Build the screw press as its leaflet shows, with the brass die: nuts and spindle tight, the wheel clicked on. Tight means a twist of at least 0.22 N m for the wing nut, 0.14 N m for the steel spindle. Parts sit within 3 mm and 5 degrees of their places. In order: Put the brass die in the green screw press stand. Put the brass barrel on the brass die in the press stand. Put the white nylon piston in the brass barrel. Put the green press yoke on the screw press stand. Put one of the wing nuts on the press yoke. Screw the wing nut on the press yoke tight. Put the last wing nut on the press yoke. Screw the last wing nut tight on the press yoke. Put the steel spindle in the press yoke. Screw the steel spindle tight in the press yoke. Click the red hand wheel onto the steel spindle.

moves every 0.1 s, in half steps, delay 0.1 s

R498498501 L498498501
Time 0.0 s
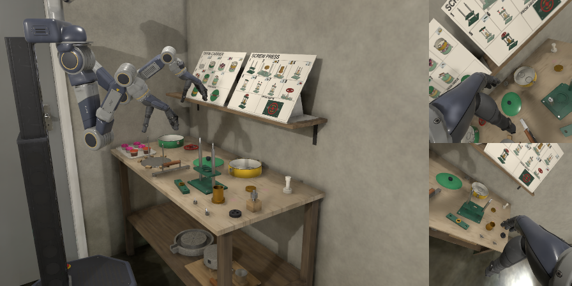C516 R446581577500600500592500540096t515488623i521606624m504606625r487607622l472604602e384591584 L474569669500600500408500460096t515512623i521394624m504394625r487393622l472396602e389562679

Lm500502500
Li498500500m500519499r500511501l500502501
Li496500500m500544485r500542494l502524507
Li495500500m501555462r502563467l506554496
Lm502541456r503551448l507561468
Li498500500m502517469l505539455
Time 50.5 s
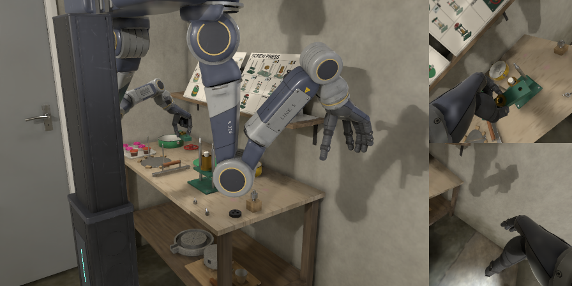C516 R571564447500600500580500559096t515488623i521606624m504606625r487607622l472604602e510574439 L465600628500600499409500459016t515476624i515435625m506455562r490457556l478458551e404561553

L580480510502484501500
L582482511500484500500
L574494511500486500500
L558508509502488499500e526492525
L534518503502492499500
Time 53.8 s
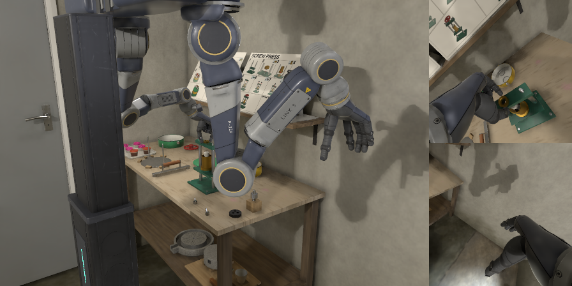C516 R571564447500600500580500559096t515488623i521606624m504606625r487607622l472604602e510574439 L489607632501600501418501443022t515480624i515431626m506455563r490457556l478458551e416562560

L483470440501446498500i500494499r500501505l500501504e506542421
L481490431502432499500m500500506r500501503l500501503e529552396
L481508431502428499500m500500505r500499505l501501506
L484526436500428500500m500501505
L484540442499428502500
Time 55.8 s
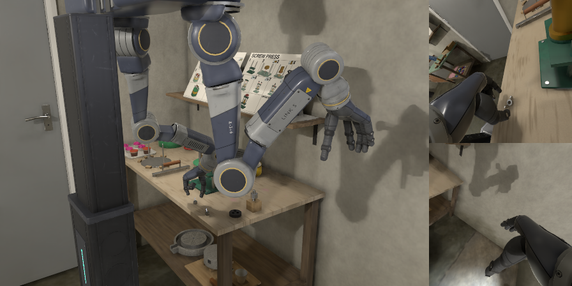C516 R572564446500600500580500559096t515488623i521606624m504606625r487607622l472604602e510574439 L477653586500600500593500462028t515483624i515423625m506456574r490460566l479461559e438572543

hold
Lt500496500i500504500
L500510500t500495500
L500524500t500495500i500504500
L498530499500498500500t500496500i500504500
L498530499t500496500i500504500
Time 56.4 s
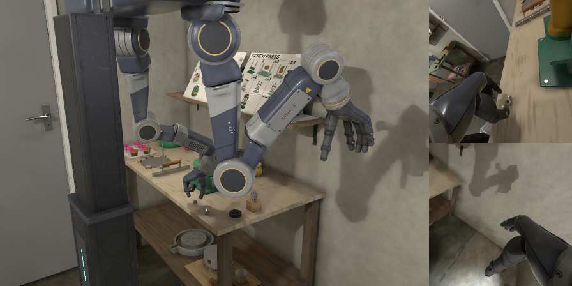C516 R572564446500600500580500559096t515488623i521606624m504606625r487607622l472604602e510574439 L477656586500600500593500462022t515479624i515427625m506456574r490460566l479461559e439572544

L498520499t500496500i500504500
L498510499t500496500i500504500
L498504499t500496500i500504500
Lt500496500i500504500
Lt500495500i500504500
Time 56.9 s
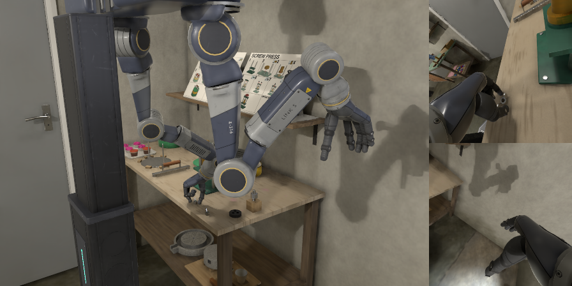C516 R572564446500600500580500559096t515488623i521606624m504606625r487607622l472604602e510574439 L477661586500600500593500463014t515473624i515432625m506456574r490460566l479461559e442571546

Lt500496500i500504500
Lt500496500i500504500
Lt500495500i501504500
Lt500495500i501504500
Lt500499500i500501500
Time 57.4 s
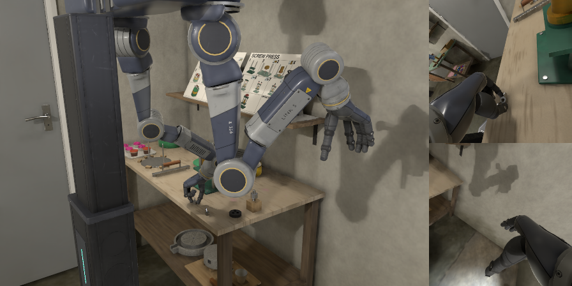C516 R572564446500600500580500559096t515488623i521606624m504606625r487607622l472604602e510574439 L477661586500600500593500463005t515467625i515438625m506456574r490460566l479461559e442571546

Lt500496498i500505498m500500499r500500499
Lt501492497i501509497m500500497r500500497l500499498
Lt501488496i502511496l501500497
Lm500500497r500500497l501500497
Lm500500497r500500497l501500497
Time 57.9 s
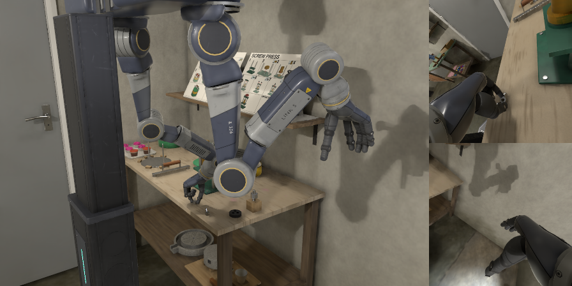C516 R572564446500600500580500559096t515488623i521606624m504606625r487607622l472604602e510574439 L477661586500600500593500463003t515466624i516440625m506456572r490460564l479461558e442571546

L498500499i501509497m500500497r500500497
Lm500500497r500500497l500500498
Lt502489497m500500497r500500497l500500498
hold
Lm500500497r500499498l500499498
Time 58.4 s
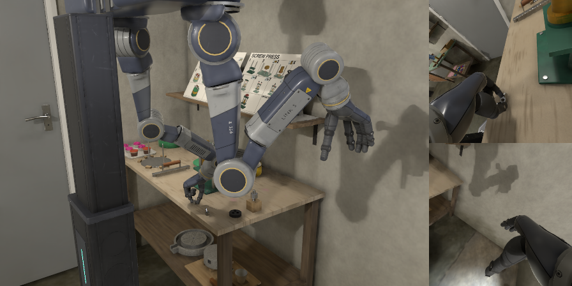C516 R572564446500600500580500559096t515488623i521606624m504606625r487607622l472604602e510574439 L477662586500600500593500463003t515466624i516440625m507456567r490460559l479461554e442571546

L498486501
L497464503m500500497r500499498
L497442512
L496426530500502500500m500499498r499499499l500499499e476500504
L496416547
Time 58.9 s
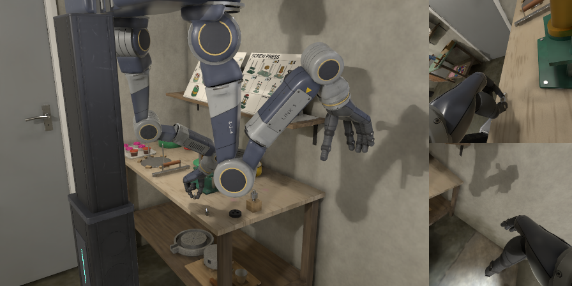C516 R572564446500600500580500559096t515488623i521606624m504606625r487607622l472604602e510574439 L477654587500600500593500463003t515466624i516440625m507456563r490459557l479460552e439572544

L495414559500502500500
L495416567500504500500r500498499l500499500
L495418569
L496420569500502500500
L496422571500502500500e504472555
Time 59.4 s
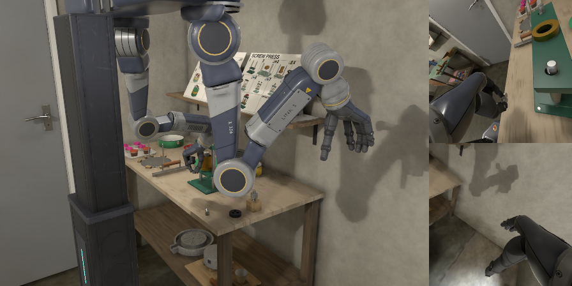C516 R572564446500600500580500559096t515488623i521606624m504606625r487607622l472604602e510574439 L476631603500600500592500460003t515466624i516440625m507455562r490457556l478458551e436569551

L495422573500504500500e505468559
L497424574e508466558
L501428577500502500500
L506430580500504500500
L512440580
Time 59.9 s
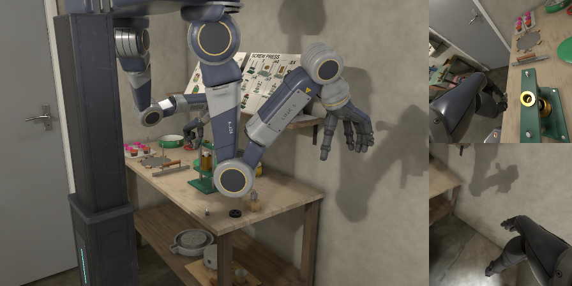C516 R571564446500600500580500559096t515488623i521606624m504606625r487607622l472604602e510574439 L476610624500600499591499458003t515466624i516440625m507455562r490457556l478458551e438561566

L519456579502502501500
L518478565502504501500
L514502541
L506514518
L501508504
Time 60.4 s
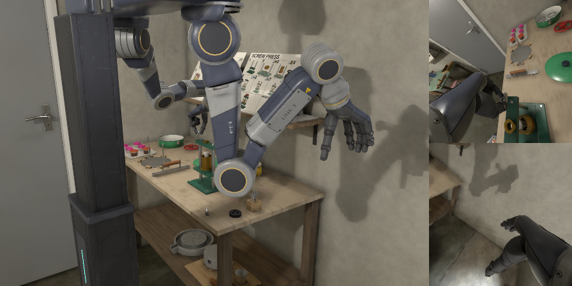C516 R572564447500600500580500559096t515488623i521606624m504606625r487607622l472604602e510574439 L480602643500600499589500455003t515466624i516440625m507455562r490457556l478458551e447549578

hold
hold
hold
L501502496
L502506494502500501500
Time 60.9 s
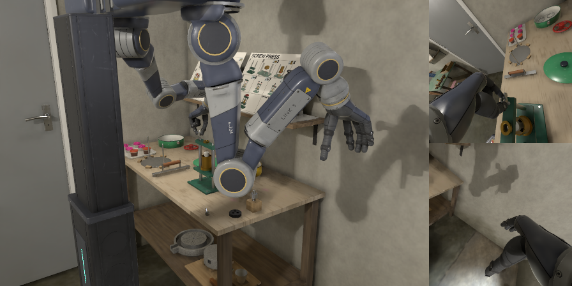C516 R571564446500600500580500559096t515488623i521606624m504606625r487607622l472604602e510574439 L481603644500600500589500455003t515466624i516440625m507455562r490457556l478458551e448548578

L502506494
L501506496
L499510498
L497512497
L499510498
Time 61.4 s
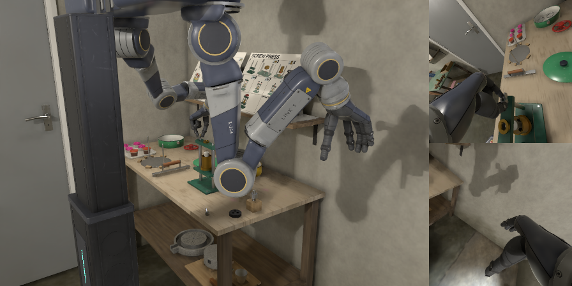C516 R571564446500600500580500559096t515488623i521606624m504606625r487607622l472604602e510574439 L481606644500600500589500455003t515466624i516440625m507455562r490457556l478458551e449549577

L499506498500504500500
L499502498500524500500
L498500499501548498500e448524486
L496500499501568498500
L496502499500578500500
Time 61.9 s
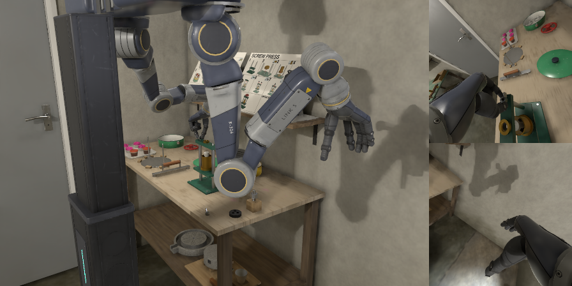C516 R572564446500600500580500559096t515488623i521606624m504606625r487607622l472604602e510574439 L481607643500600500580500440003t516466624i516439625m507455562r490457556l478458551e443552575

L498500499500574500500
L498500499500562500500e446516478
L498500499500536500500
hold
hold
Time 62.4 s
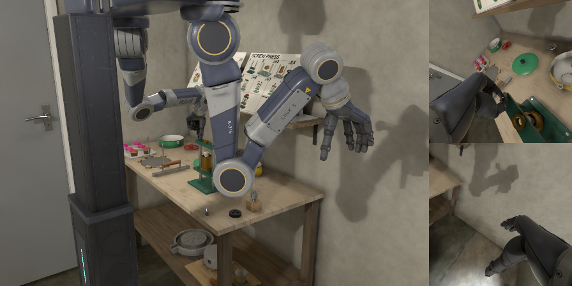C516 R571564446500600500580500559096t515488623i521606624m504606625r487607622l472604602e510574439 L481607643500600500533500406003t517466624i516440625m507455562r490457556l478458551e428558569

L493504496511526497500t499492497i501507498
L486506492522554495500t500497499i501502499
L478508488529572491500t500501500i500499500e420534417
L476508488530580487500t500502500i500498500e414520418
L478504488527574484500t498504500i499497500e415496447
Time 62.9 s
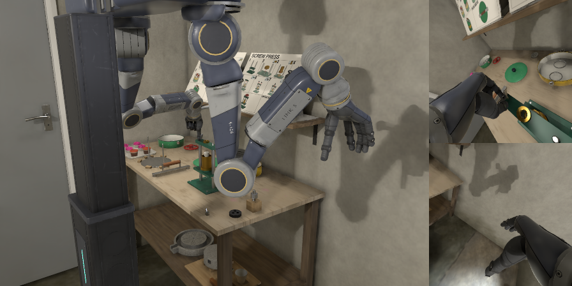C516 R572564446500600500580500559096t515488623i521606624m504606625r487607622l472604602e510574439 L479608643506599513499513401004t519465624i516438625m507455562r490457556l478458551e416563557

L482506491522564485500t497506501i500498500e411462491
L495506495513540489500t497517501i500490500m500501505r500502504l501502502
L514502495i501488499m500502507l500501503
L526500486t498510500i500487499m500502508r500502507l501502506
L524498477i500495500m500500506r500500504
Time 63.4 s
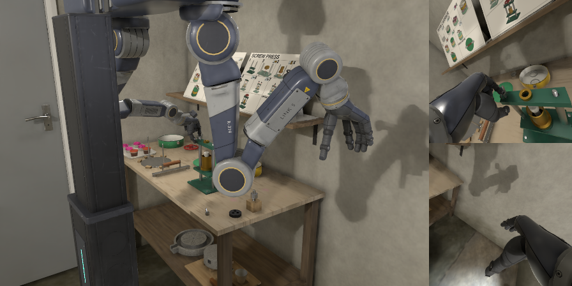C516 R571564447500600500580500559096t515488623i521606624m504606625r487607622l472604602e510574439 L478609642524595522458531415023t516479625i515426625m507456567r490459559l478460553e400559553

L516496471i500500501m500499505r500500504l500500503
L502496468r500500502l500500502
L490498468i501505500r500500502l500500502
L480500474i501506500
L471500484i501507500r500501501
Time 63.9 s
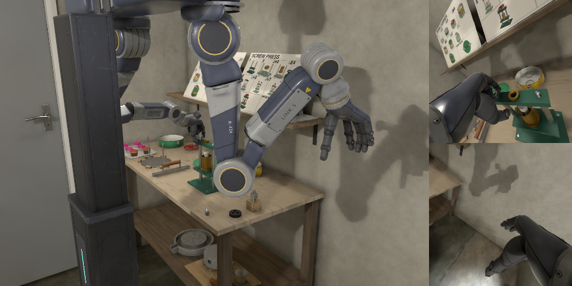C516 R571564447500600500580500559096t515488623i521606624m504606625r487607622l472604602e510574439 L481609635524594522458531415030t515482625i515418626m507456574r490459564l478461558e402563546

L466500495i501508500r500501501
L466498510i500508499
L468500521i499506499
L480500530i498503499
L491500533
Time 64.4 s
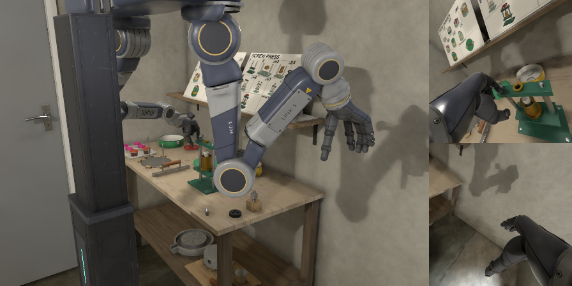C516 R572564446500600500580500559096t515488623i521606624m504606625r487607622l472604602e510574439 L475609635525594522457531415026t515482625i517427625m507456574r490460566l478460559e397560545

L505500530i498498500
L518502525i498495501
L526500513i499494501
L529498499i499493501
L528498487i500494500
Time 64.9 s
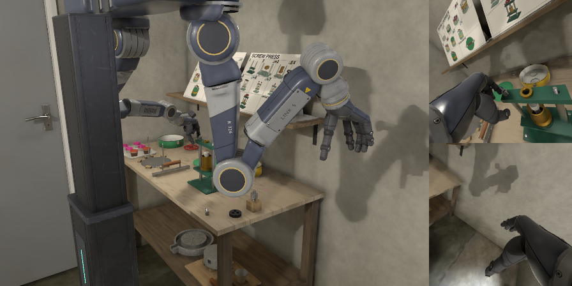C516 R571564447500600500580500559096t515488623i521606624m504606625r487607622l472604602e510574439 L477610642524595521458530415025t515482625i514427625m507456574r490460566l478460559e399559552

L525498475i500495500
L514496469i501497500
L503498466
L490498468i502502500e488504474
L480498474i502504500e478498480
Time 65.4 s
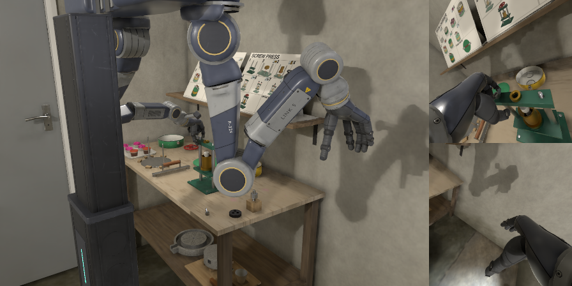C516 R571564447500600500580500559096t515488623i521606624m504606625r487607622l472604602e510574439 L481610636524595522458530414030t515482625i513418625m507456574r490460566l478460559e403563547

L471498484i502507500
L466498497i500509500
L466498512i499509500
L467500524i499507500
L479500532i498503500
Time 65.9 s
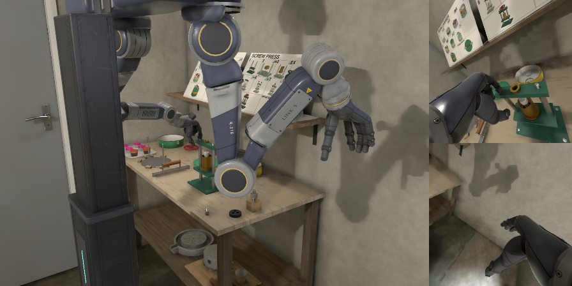C516 R572564446500600500581500559096t515488623i521606624m504606625r487607622l472604602e510574439 L476609634525594522457531415028t515482625i517423626m507456574r490460566l478460559e397561545

L493500535
L507502531
L519502522i498496500
L518500511i498495500
Li499494500
